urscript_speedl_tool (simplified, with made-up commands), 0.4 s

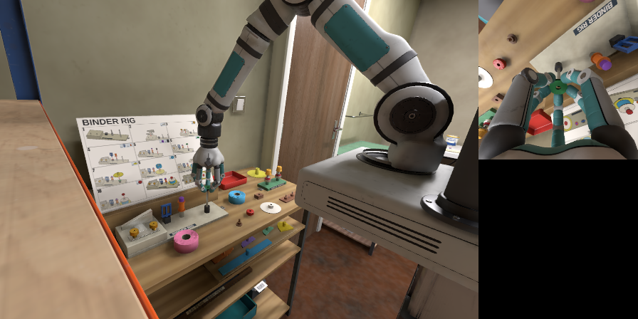R -88 343 710, 0 100 0, -68 0 74, 27, tips 0 -21 146, 20 -7 146, 13 17 146, -12 17 146, -20 -6 146. Base. Camera 458, 2 31 95, 100 -7 0

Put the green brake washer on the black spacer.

speedl(in_tool([0.000, 0.001, 0.016, 0.00, 0.00, 0.01]), a=5)
rq_move(236)
set_thumb([0.000, 0.000, 0.000])
set_index([0.000, 0.000, 0.000])
set_middle([0.000, 0.000, 0.000])
set_ring([0.000, 0.000, 0.000])
set_little([0.000, 0.000, 0.000])
set_base([0.000, 0.000, 0.000])
